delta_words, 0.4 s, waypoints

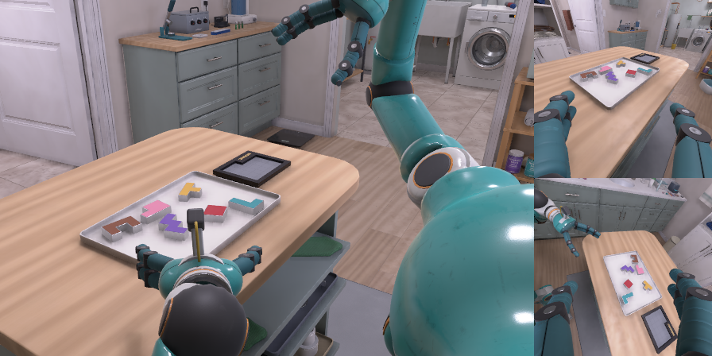R 70 143 766, -71 64 -28, -58 -31 75, 126, tips 0 -73 146, 12 72 147, -12 72 147. L -84 365 526, -15 34 93, 99 2 15, 126, tips 0 75 145, 12 -74 147, -12 -74 147. Base. Camera 461, 1 43 90, 100 -1 0

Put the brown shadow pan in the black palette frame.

R left 67 down 31 near 5 tipaway 5 cw 2 close 33t500516500i500480500m500480500 L right 0
